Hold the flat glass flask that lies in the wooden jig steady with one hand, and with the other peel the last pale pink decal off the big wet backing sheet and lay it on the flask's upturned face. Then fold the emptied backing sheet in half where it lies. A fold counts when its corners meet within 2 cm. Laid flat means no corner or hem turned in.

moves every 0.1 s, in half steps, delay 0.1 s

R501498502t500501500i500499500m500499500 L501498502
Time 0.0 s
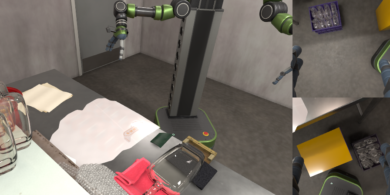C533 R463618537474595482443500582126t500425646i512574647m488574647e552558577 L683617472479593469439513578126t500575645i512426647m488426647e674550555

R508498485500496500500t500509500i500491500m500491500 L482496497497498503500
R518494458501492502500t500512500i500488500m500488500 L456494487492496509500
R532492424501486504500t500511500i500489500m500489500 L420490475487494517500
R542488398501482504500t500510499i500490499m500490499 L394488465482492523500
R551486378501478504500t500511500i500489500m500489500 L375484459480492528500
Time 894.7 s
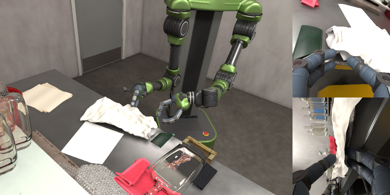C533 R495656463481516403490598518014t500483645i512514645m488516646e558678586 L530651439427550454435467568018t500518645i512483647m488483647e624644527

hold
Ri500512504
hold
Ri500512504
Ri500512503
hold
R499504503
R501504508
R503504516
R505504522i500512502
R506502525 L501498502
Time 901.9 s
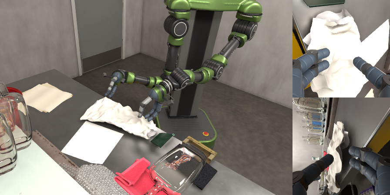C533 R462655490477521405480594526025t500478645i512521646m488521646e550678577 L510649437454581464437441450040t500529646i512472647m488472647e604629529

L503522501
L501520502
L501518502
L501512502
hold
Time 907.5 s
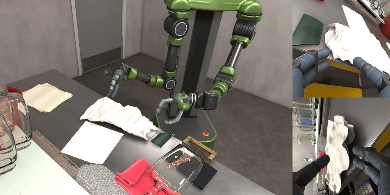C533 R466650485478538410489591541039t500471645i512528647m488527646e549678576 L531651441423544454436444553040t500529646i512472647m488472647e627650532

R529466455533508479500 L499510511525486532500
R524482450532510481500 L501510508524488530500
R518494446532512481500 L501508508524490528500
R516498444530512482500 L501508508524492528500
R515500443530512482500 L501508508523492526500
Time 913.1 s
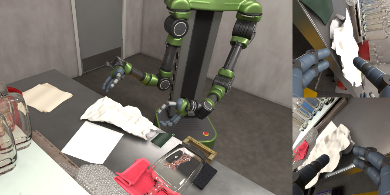C533 R461648492471533410435562544039t500471645i512528646m488528646e540678574 L530655444415526454464408514040t500529646i512472647m488472647e629658541

hold
hold
R502502499495502491500 L501494502491504490500
R502506499489504480500 L500490500481508481500
R503510497487504473500 L501488497474512471500
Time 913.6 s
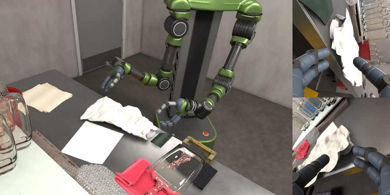C533 R461648493472531409435563542039t500471645i512528646m488528646e540678574 L530655444415527455462409516040t500529646i512472647m488472647e629658541

R503512497486506469500 L503486497470514468500
R505512496483506468500 L503486497470514466500
R505514496483506468500 L501488497470514466500
R503512497483506468500 L501486497470514466500
R503514497486506469500 L501488497471514463500
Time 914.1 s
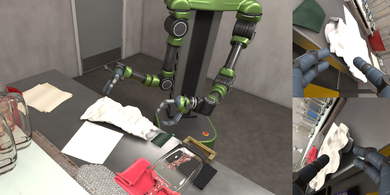C533 R461651492474527407452580536039t500471645i512528646m488528646e544678575 L530653443418536456446425538040t500529646i512472647m488472647e629654537

R503512497486506469500 L501488497471514463500
R503512497486506469500 L501486497471514463500
R503512497483506468500 L501488497470514466500
R503512497484506470500 L501486497472514467500
R503508497489504478500 L502490499480510477500
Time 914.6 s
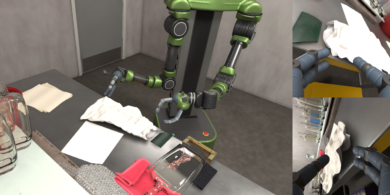C533 R462654491476523406473592529039t500471645i512528646m488528646e548678576 L530651443424547454435450557040t500529646i512472647m488472647e626650532

L502492499489506487500
hold
hold
hold
R509484514509498503500t500491500i500509500m500509500 L511486513501498496500t500508500i500492500m500492500
R517470526521496508500t500483500i500517500m500517500 L520474523503498491500t500516500i500483500m500484500
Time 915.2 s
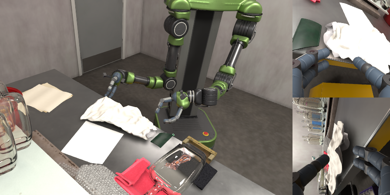C533 R462655490477521405480594526039t500471645i512528646m488528646e550678577 L530651442426550454433459562040t500529646i512472647m488472647e625647530

R524456536529494512500t500481500i500519500m500519500 L527464531504498486500t500519500i500481500m500481500
R528454539534494514500 L530460534505498484500
R526454540534494514500 L530460534505498484500
R526454540534494514500 L530460534505498484500
R526454540534496514500 L530462534505498484500
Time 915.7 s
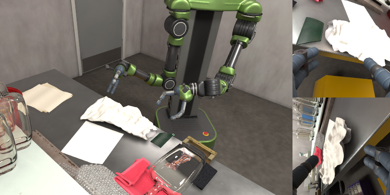C533 R466648496478536410472586542078t500452645i512547647m488547647e549678577 L535645447432557454429463560078t500548646i512453647m488453647e626650532

R526454542536496514500 L530462534505498484500
R528454541536496514500 L530462534505496484500
R526454540536494514500 L530460534505496484500
R528454539534494514500 L530460534505498484500
R526454540534494514500 L530460534505498484500
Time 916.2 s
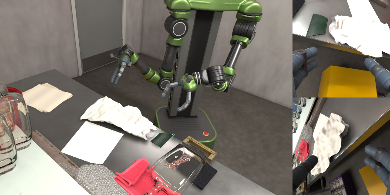C533 R471640504476555420463571560080t500451645i512548647m488548646e541678575 L541638454440566455424470558080t500549646i512453647m488452647e626650533

R528454539533494512500 L532460534505498484500
R525456538533494512500 L530462532503498484500
R519468527524496509500 L523472524503498489500
hold
hold
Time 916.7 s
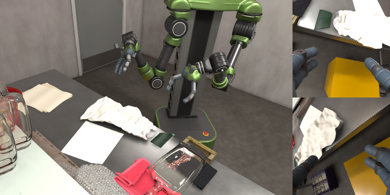C533 R476632512473569433455552572080t500451645i512548647m488548646e527675572 L547631460448573456420477556080t500549646i512453647m488452647e625648532

hold
hold
hold
hold
hold
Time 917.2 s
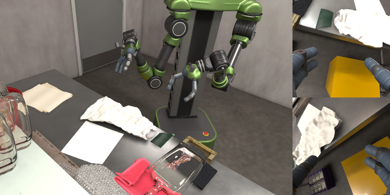C533 R476631512473571435454550573080t500451645i512548647m488548646e525675571 L547630461449574457420477555080t500549646i512453647m488452647e624648532

hold
hold
hold
hold
hold
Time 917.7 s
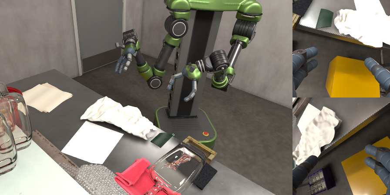C533 R476631512473571435454550573080t500451645i512548647m488548646e525675571 L547630461449574457420477555080t500549646i512453647m488452647e624648532

done
